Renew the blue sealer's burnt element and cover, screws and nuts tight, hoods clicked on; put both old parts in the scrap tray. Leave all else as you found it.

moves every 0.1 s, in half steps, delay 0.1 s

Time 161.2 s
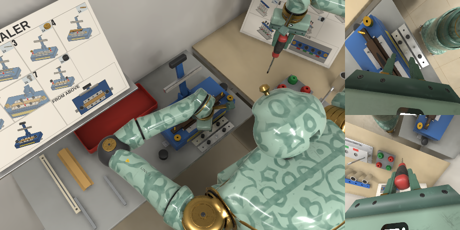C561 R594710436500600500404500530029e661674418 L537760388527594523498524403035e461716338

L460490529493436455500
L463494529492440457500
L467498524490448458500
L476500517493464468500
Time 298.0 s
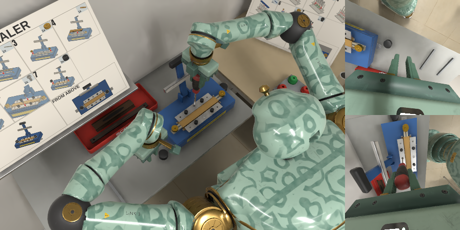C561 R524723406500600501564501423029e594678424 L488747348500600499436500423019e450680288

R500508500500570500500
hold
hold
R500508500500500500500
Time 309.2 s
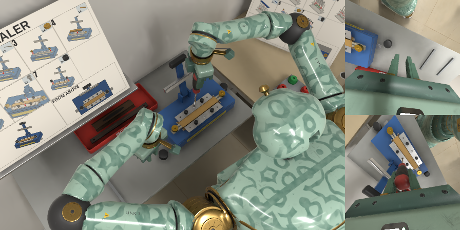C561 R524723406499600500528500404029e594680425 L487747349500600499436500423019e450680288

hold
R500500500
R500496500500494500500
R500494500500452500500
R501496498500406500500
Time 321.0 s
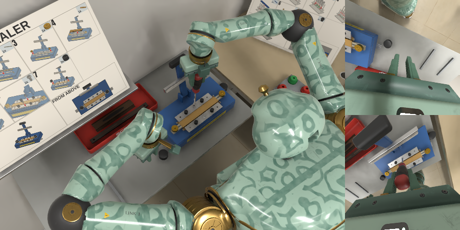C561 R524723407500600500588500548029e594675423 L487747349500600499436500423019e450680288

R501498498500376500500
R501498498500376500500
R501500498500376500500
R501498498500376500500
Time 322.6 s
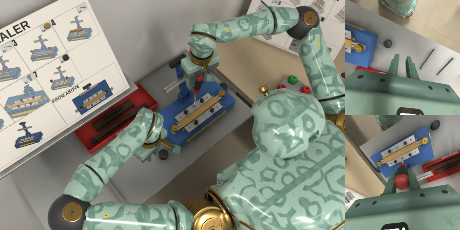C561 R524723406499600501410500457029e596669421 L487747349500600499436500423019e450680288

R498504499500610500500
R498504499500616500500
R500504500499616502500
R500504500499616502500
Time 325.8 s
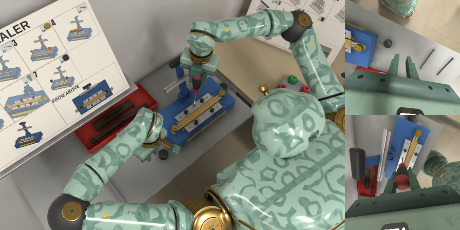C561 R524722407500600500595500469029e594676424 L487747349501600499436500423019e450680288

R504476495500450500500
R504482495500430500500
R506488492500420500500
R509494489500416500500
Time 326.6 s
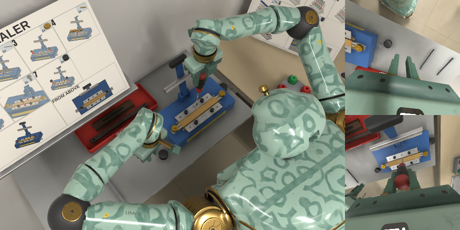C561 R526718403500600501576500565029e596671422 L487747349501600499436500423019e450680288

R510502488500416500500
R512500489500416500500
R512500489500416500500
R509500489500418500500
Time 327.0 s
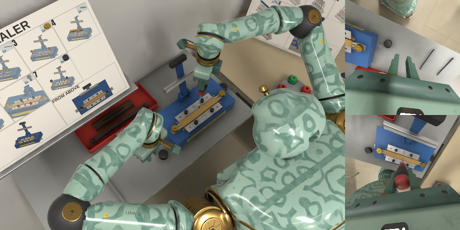C561 R528718401499600501525499597029e598670422 L487747349501600499436500423019e450680288

R509500489500416500500
R509500489500416500500
R510500488500416500500
R510500488500416500500
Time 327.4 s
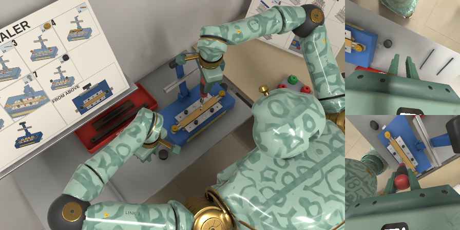C561 R530719399499600501465499594029e599669422 L487747349501600499436500423019e450680288

R509500489500416500500
R509500489501418498500
R509500489501422498500
R509500489498428499500
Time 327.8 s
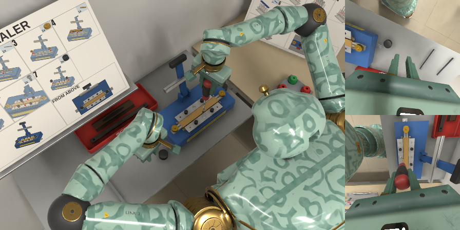C561 R532719397499600501418499557029e600668422 L487747349501600499436500423019e450680288

R506500492498450499500
R504500495500472500500
hold
R501498498500496500500
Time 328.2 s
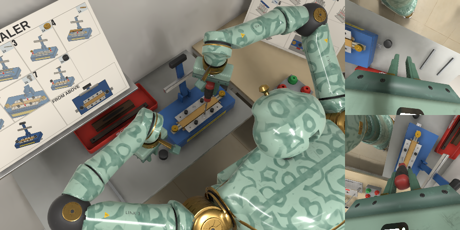C561 R533719395500600501404499528029e601668422 L487747349500600499436500423019e450680288

hold
R500498500
hold
R502502501
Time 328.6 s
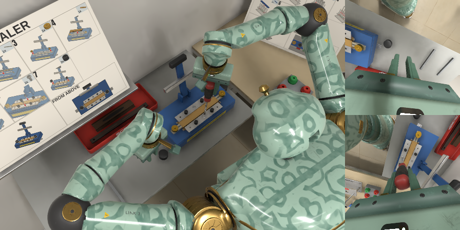C561 R533719395500600500404500527029e601667422 L487747349500600499436500423019e450680288

R503506503499500502500
R502508501
R500508500
R500510500
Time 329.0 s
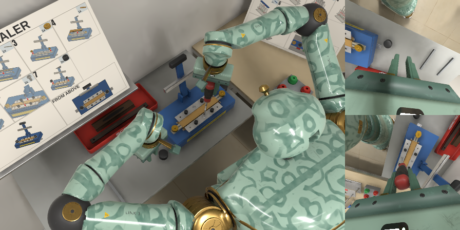C561 R533721396499600500404499527029e601668422 L488747349500600499436500423019e450680288

R501510498
R501510498
R501508498
R500508500
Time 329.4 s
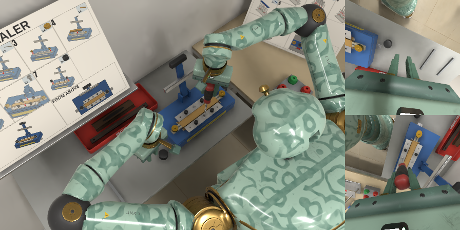C561 R533723396499600500404499527029e601670423 L488747349500600499436500423019e450680288

hold
R500506500
hold
R500506500500508500500
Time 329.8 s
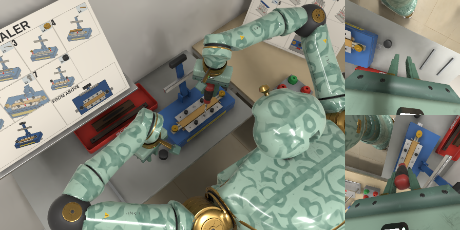C561 R533723396499600500404499527029e601670423 L488747349500600499436500423019e450680288

R500506500500546500500
R500506500500588500500
R501506498500610500500
R501506498500616500500
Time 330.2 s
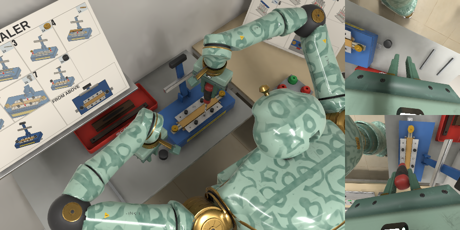C561 R533723396500600500423500564029e601670423 L488747348500600499436500423019e450680288

R501506498500616500500
R500506500500616500500
R500506500500616500500
R500506500500616500500e498518509
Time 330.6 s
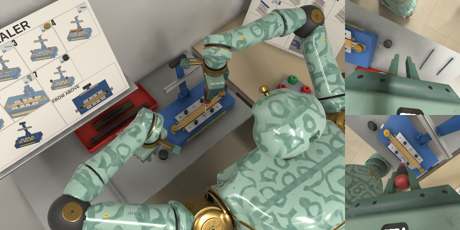C561 R533723396499600500496500600029e600671424 L488747348500600499436500423019e450680288

R501506498500614500500
R500506500500616500500
R500506500500616500500
R500506500501616498500
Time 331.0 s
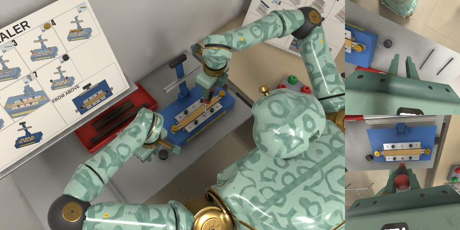C561 R533723396499600500571500570029e600674425 L488747349500600499436500423019e450680288

R500506500501616498500
R500506500501616498500
R500506500500616500500
R502506501500614500500
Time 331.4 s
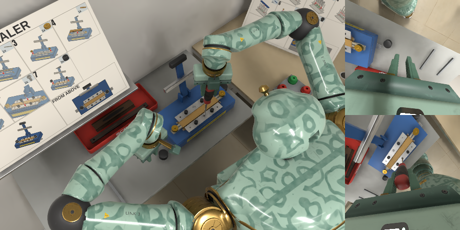C561 R533723395500600500600500495029e599676425 L487747348500600499436500423019e450680288

R500506500500616500500
R500506500501616498500
R500506500501616498500
R502506501500608500500
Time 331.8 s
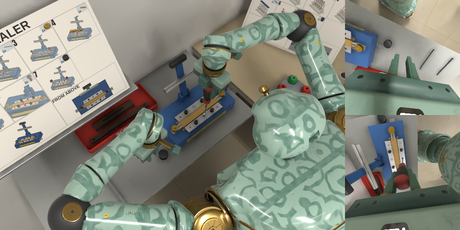C561 R533723395500600501564501423029e598678426 L487747348500600499436500423019e450680288

R502506501500570500500
hold
hold
hold
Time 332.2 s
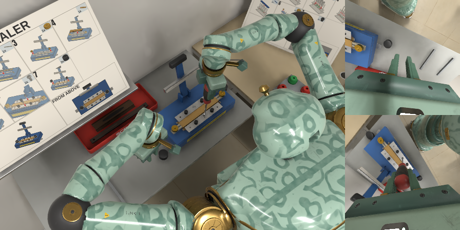C561 R533723395500600500528500404029e597680427 L487747348500600499436500423019e450680288

R500500500
R500496500500494500500
R500494500500452500500
R501494498500406500500
R501496498500382500500
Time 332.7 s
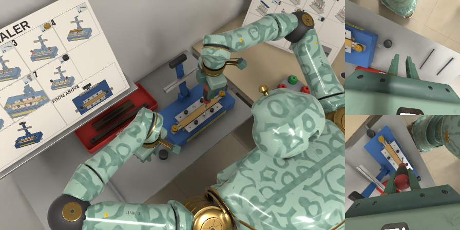C561 R532723396500600500541500409029e597679426 L487747349500600499436500423019e450680288

R503498500500378500500
R503498500500376500500
R503500500500376500500
R501498498500376500500
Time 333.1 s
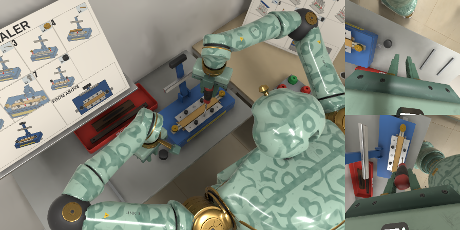C561 R533722396500600500596500472029e599676425 L487747349500600499436500423019e450680288

R501498498500376500500
R500498500500376500500
R502500501500378500500
R502498501499378502500
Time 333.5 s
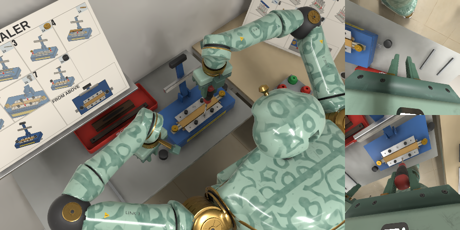C561 R533722395500600501581500558029e599673424 L487747349500600499436500423019e450680288

R503498500499376502500
R503500500500376500500
R500500500500376500500
R500498500500376500500
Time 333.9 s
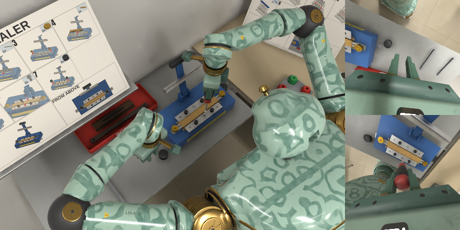C561 R533722396500600500505500600029e600671424 L487747349500600499436500423019e450680288

R500498500500376500500
R500498500500376500500
R500498500499376502500
R500498500499376502500
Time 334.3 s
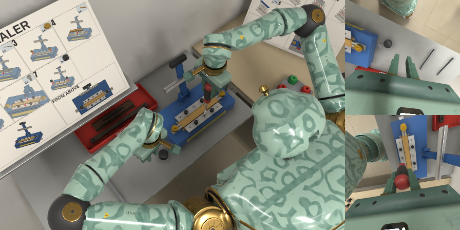C561 R533722396500600500425500566029e600670423 L487747349500600499436500423019e450680288

R501498498500376500500
R500498497500376500500
R498500499500384500500
R500504500500426500500
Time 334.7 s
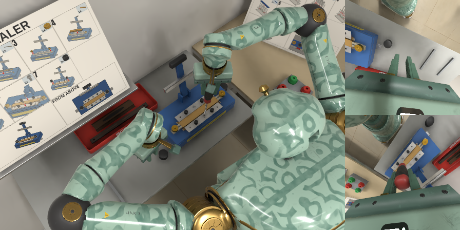C561 R533722396500600500402500483029e601669422 L487747349500600499436500423019e450680288

R500508500500480500500
R501506498500546500500
R501504498500596500500
R503504500500620500500
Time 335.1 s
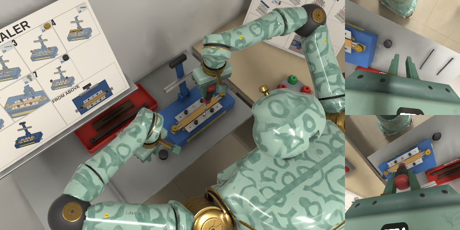C561 R533723396500600500407500464029e600669422 L488747349500600499436500423019e450680288

R502504501500624500500
R503504500500626500500
R503504500500626500500
R501504498500626500500
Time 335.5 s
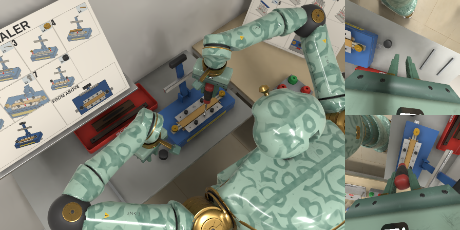C561 R533723396499600500412500548029e601670423 L488747348500600499436500423019e450680288

R500504500501626498500
R500504500501626498500
R501504498500626500500e496516507
R503504500500626500500
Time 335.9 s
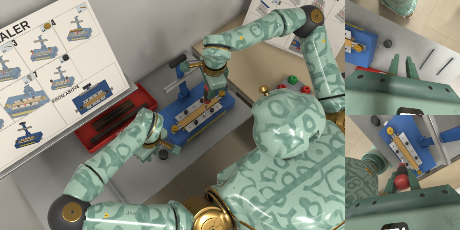C561 R533723396500600500483500599029e600671424 L487747348500600499436500423019e450680288

R501504498500626500500
R500504500501626498500
R500504497501626498500
R500504500500626500500
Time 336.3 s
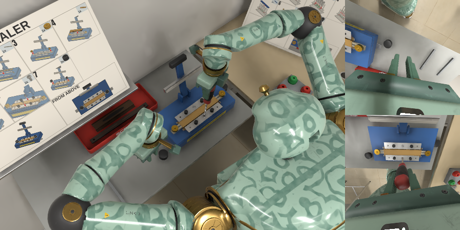C561 R533723395500600500566500575029e599674425 L487747349500600499436500423019e450680288

R500504500500626500500
R500504500500628500500
R500504500500626500500
R500504500500626500500
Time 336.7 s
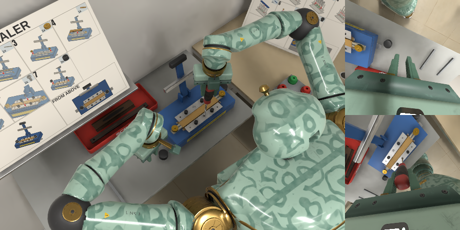C561 R533723395500600500600500494029e599676425 L488747349500600499436500423019e450680288

R500504500500626500500e491526508
R500504500500626500500
R499504502500618500500
R500504500500576500500
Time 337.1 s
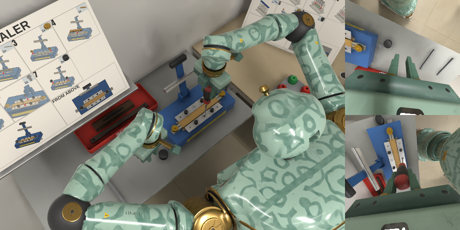C561 R533723395500600501558500418029e597680427 L487747348500600499436500423019e450680288

R500504500500532500500
hold
hold
R500500500
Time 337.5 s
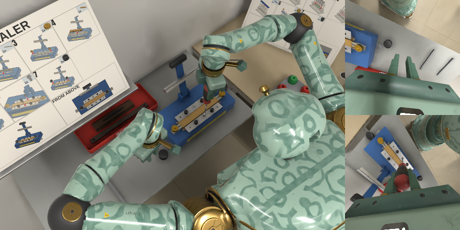C561 R532723395500600500527500404029e597681427 L488747349500600499436500423019e450680288

R502496501499492502500
R503494500499452502500
R501494498500406500500
R501498498500382500500
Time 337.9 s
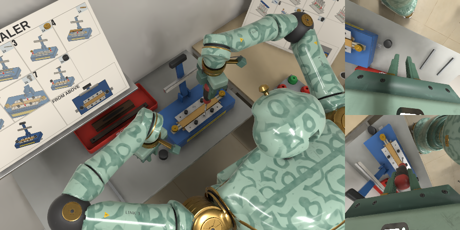C561 R533723396500600500549500413029e597680427 L487747349500600499436500423019e450680288

R501498498500376500500
R503498500500376500500
R503498500500378500500
R501498498502378501500
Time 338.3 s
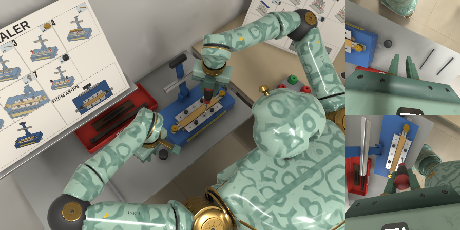C561 R533723396500600500599500483029e598677426 L487747349500600499436500423019e450680288

R501498498500376500500
R503500500500376500500
R502500501499376502500
R502498501499376502500
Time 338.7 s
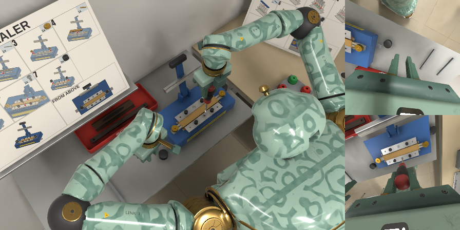C561 R533723396500600500575500567029e599674425 L487747349500600499436500423019e450680288

R502498501500376500500
R500498500502376501500
R501498498502376501500
R500498500500376500500
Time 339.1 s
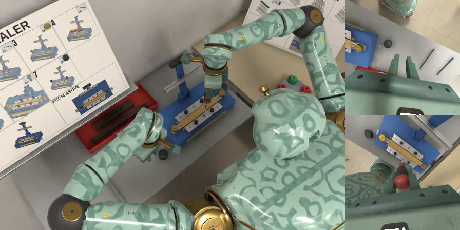C561 R533723396499600500494500600029e600672424 L487747349500600499436500423019e450680288

R500498500500376500500
R500498500500376500500
R500498500500376500500
R500498500500378500500
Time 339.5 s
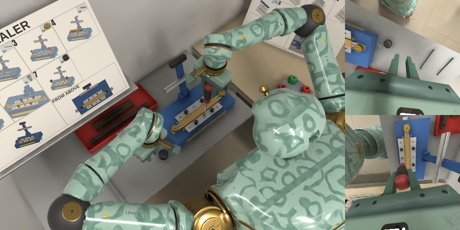C561 R533722396499600500418499557029e601670423 L487747349500600499436500423019e450680288

R501500498500378500500
R501500498500376500500
R498498499500384500500
R498502499500426500500
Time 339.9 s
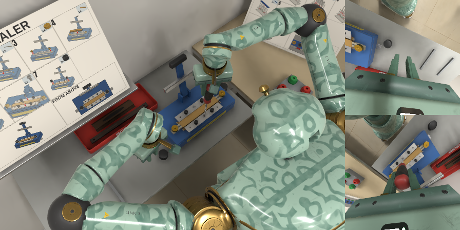C561 R533723396499600500404499472029e601669423 L487747349500600499436500423019e450680288

R501506498500480500500
R503506500500544500500
R502506501500594500500
R500504500500620500500
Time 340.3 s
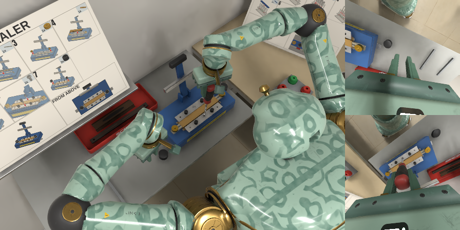C561 R533723396499600500404499473029e601669423 L488747349500600499436500423019e450680288

R500504500500626500500
R503504500500626500500
R503504500500626500500
R501504498500624500500
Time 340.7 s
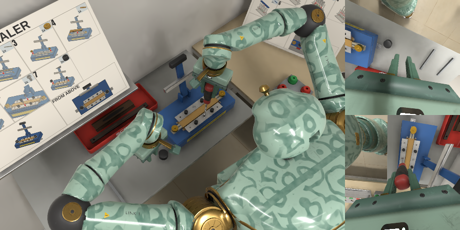C561 R533723396499600500419500558029e601670423 L487747349500600499436500423019e450680288

R500504500501626498500
R501504498501626498500
R501504498500626500500
R503504500500626500500e495516506
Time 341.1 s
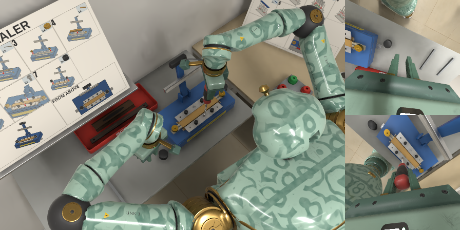C561 R533723396500600500495500600029e600671424 L487747348500600499436500423019e450680288

R500504500500626500500
R500504500501626498500
R500504500501626498500
R501504498500626500500
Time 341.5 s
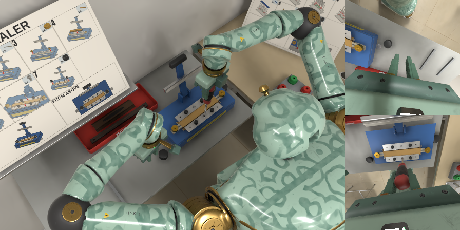C561 R533723395500600500575500566029e599674425 L487747349500600499436500423019e450680288

R500504500500626500500
R500504500500624500500
R500504500500624500500
R500504500500626500500
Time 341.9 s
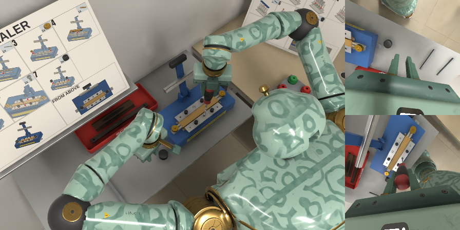C561 R533723395500600500599500483029e599676426 L487747349500600499436500423019e450680288

R500504500500626500500e492522506
R500504500498626499500
R499504502500618500500
R500504500500576500500
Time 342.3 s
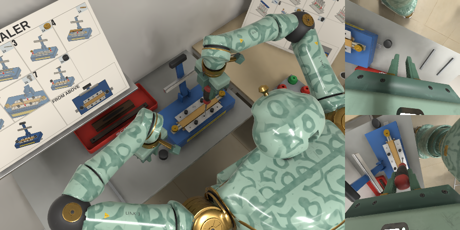C561 R533723395500600500548500413029e597680427 L487747349500600499436500423019e450680288

R500504500500530500500
hold
hold
R500498500
R500494500500494500500
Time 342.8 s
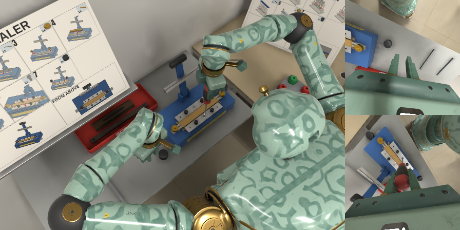C561 R532723395500600500528500404029e597681427 L487747349500600499436500423019e450680288

R501494498500452500500
R501496498500404500500
R503498500499382502500
R503498500499378502500
